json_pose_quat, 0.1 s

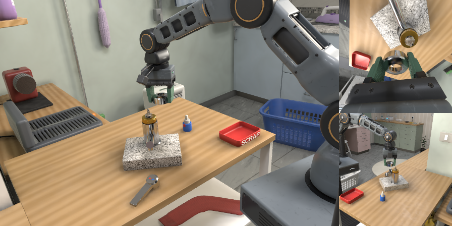R 561 217 201, 0 0 -100, 65 76 0, 54. Camera -257 552 546, 83 -37 -42, -44 -90 -8
{"arm": {"position": [0.561, 0.217, 0.201], "rotation": [0.001, 0.348, 0.937, -0.001], "gripper": 0.054}}

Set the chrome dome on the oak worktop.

{"arm": {"position": [0.551, 0.166, 0.187], "rotation": [-0.002, 0.156, 0.988, -0.002], "gripper": 0.043}}
